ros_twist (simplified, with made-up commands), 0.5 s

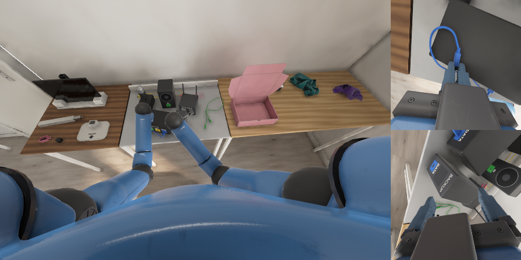R 525 64 203, 51 1 -86, 66 63 40, 89. L 601 284 130, 31 26 -91, 0 -96 -28, 9. Base. Camera 96 -5 860, 49 -4 -87, -8 -100 0

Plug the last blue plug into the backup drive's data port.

right_twist: {linear: {x: 0.002, y: 0.021, z: 0.019}, angular: {x: 0.18, y: 0.14, z: -0.15}}
right_gripper: {position: 0.049}
left_twist: {linear: {x: -0.015, y: -0.004, z: 0.065}, angular: {x: -0.11, y: -0.08, z: -0.02}}
left_gripper: {position: 0.000}
cmd_vel: {linear: {x: 0.000, y: 0.000}, angular: {z: 0.000}}
